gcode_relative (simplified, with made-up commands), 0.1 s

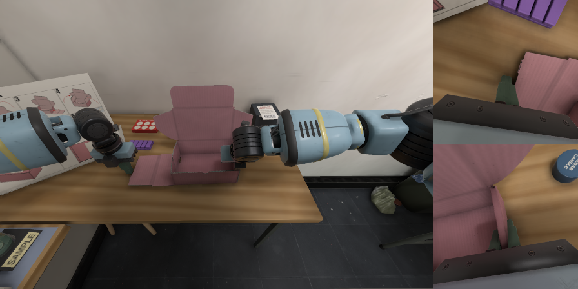R 554 -69 28, 47 3 -88, 4 -100 -2, 9. L 524 318 12, 1 0 -100, 5 -100 0, 0. Base. Head -1 46. Camera 217 0 455, 70 -1 -72, -1 -100 0

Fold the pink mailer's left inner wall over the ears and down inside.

T1 G91 G1 X0.0 Y0.0 Z0.0 A0.0 B0.0 C0.0 S5.8
T2 G91 G1 X1.0 Y-3.5 Z0.0 A-1.9 B0.0 C0.0 S2.7
